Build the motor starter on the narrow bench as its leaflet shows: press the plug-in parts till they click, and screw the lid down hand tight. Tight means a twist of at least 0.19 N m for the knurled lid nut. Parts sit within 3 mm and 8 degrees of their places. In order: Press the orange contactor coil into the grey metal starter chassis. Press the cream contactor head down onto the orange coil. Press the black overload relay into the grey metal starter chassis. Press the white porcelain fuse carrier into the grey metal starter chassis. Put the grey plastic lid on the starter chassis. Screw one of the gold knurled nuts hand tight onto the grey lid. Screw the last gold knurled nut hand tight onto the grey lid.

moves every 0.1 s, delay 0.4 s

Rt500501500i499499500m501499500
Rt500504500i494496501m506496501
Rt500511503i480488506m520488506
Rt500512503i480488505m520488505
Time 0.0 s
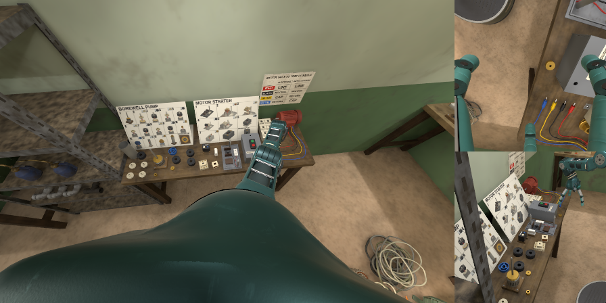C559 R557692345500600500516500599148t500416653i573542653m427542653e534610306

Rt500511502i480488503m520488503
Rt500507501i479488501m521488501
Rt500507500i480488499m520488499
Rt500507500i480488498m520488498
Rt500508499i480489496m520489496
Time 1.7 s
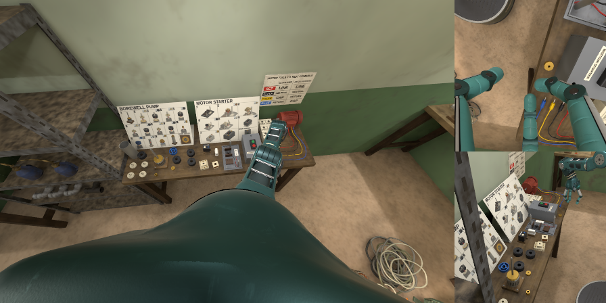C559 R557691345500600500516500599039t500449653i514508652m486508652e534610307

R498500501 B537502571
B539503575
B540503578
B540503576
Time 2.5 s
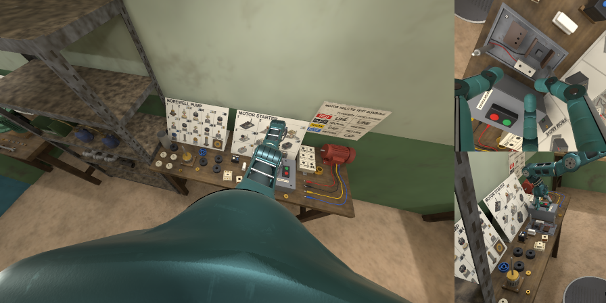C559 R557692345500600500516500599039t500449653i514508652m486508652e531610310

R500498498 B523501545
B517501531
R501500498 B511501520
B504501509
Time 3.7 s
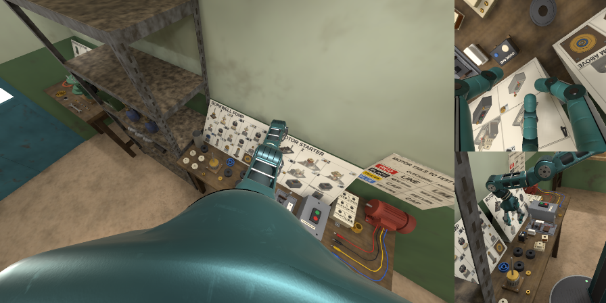C559 R557691345500600500516500599039t500449653i514508652m486508652e534610307

R497512497503492501500
R496516497505489501500
R495521494505485501500
R493523491505482501500
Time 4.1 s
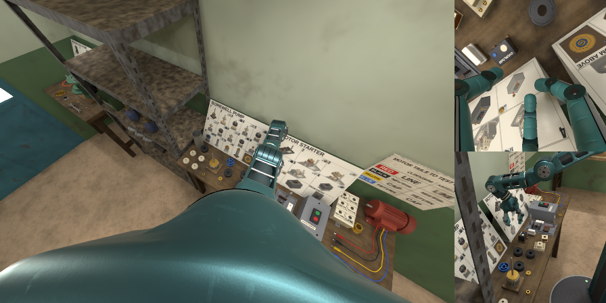C559 R557692345500600501515499599039t500449653i514508652m486508652e534610306

R492523487506480500500
R490523482506477500500
R489522477505475499500
R489519473504474499500
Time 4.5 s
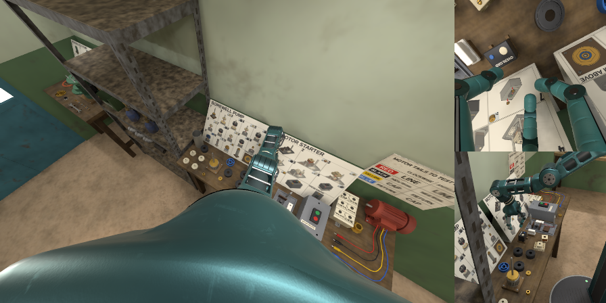C559 R556698344498600506502494600039t500449653i514508652m486508652e531618301

R488520467502473499500t500496501
R486522461500473499500t500485503
R485522456499473500500t500473504
R489514459498475499500t500481501
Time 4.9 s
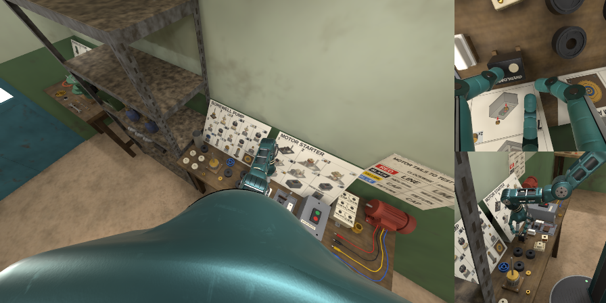C559 R552708337495599513466486593036t500453652i514508652m486508652e524632287

R489512454495477498500t500500499m501499503
R494504462496479496500t500510500m499501504
R496496466496481496500m497502504
R498493472496485496500m499501500
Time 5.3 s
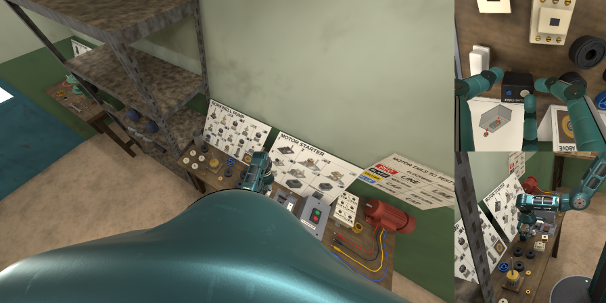C559 R549711324494599513431487571042t500445653i514508652m485509651e515642268

R498493477496488497500
R499495483497491498500
R500497490498495498500m500500499
R500499496
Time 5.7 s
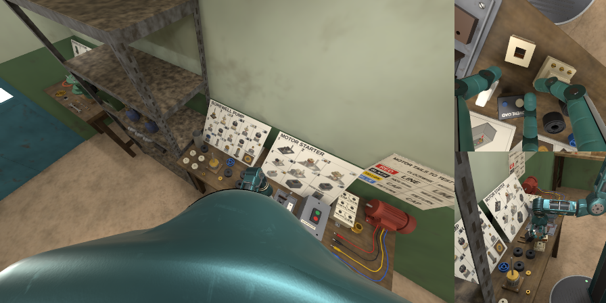C559 R545713306496600505411495545039t500448653i514508652m487508654e507646250

hold
hold
R499510500500499501500
R498519499
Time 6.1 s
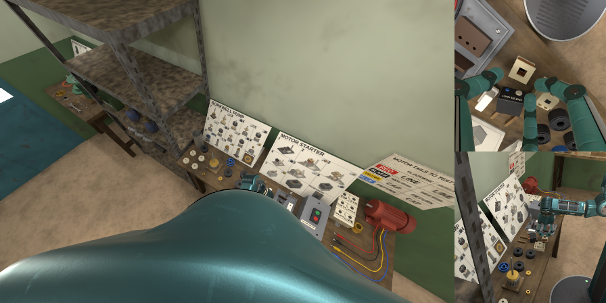C559 R545710298500600500406500533038t500450653i514508652m486508653e505646242

R499520499
R500515500
R500511501
R500507500
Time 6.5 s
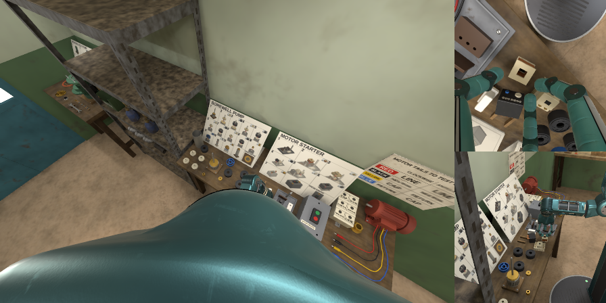C559 R544712297500600500405500532038t500450653i514508652m486508652e505646242

R500504500
R500502499
R500501500
hold
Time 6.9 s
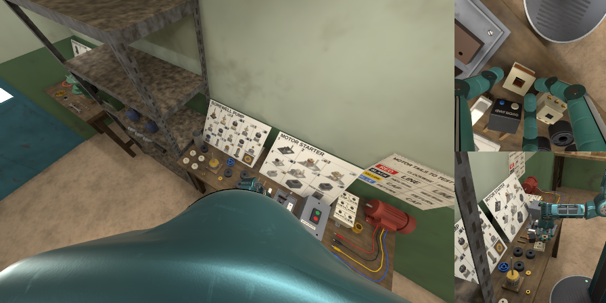C559 R544719297499600500405500532038t500450653i514508652m486508652e505646243

hold
hold
Rt500505500i496497500m504497500
hold
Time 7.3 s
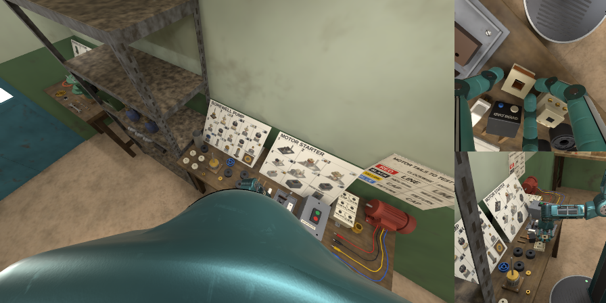C559 R544720297500600500405500532038t500450653i514508652m486508652e505646243

Rt500505500i495497500m505497500
Rt500506500i495497500m505497500
Ri495497500m505497500
Rt500500499i495497499m500500499
Rt500504499i495497497m505497497
Rt500510498i491495494m509494494
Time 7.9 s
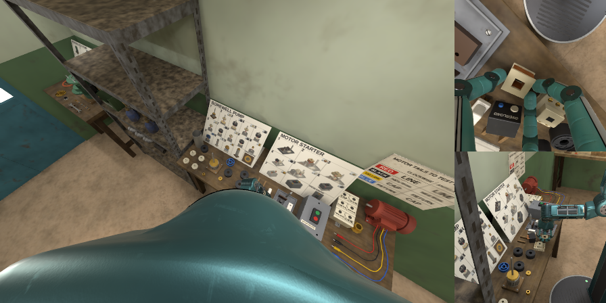C559 R544720297500600500405500532031t500454653i511506653m489506653e505646243

Rt500514497i487492490m514492491
Rt500514497
R500497500
R500493500i488493492
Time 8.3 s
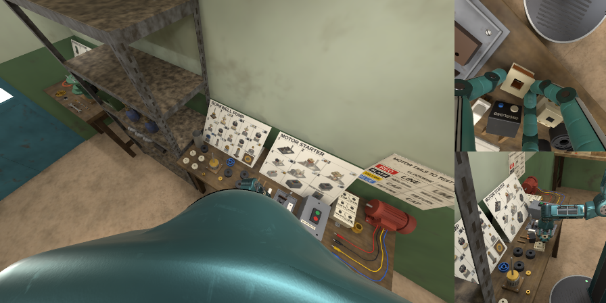C559 R544720297500600500405500532025t500454653i507504653m492505653e505646243

R504482500500501500500
R512467502500503500500
R528462505500507500500
R547468509500512500500
